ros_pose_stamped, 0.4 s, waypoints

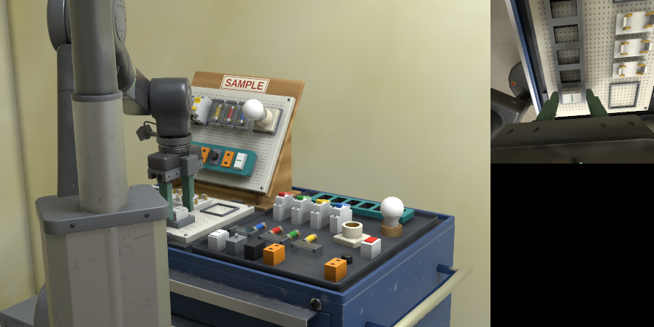R 445 -250 54, 0 0 -100, 54 -84 1, 50. Base. Camera -986 140 547, 90 -34 -26, -36 -93 -2
pose: {position: {x: 0.4454, y: -0.2502, z: 0.0537}, orientation: {x: 0.959, y: 0.283, z: 0.000, w: 0.003}}
gripper: {position: 0.0497}
base: {forward: 0.0000, left: 0.0000, turn_left: 0.000}

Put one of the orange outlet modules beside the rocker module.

pose: {position: {x: 0.4370, y: -0.2552, z: 0.0690}, orientation: {x: 0.959, y: 0.282, z: -0.001, w: 0.001}}
base: {forward: -0.0001, left: 0.0002, turn_left: 0.000}
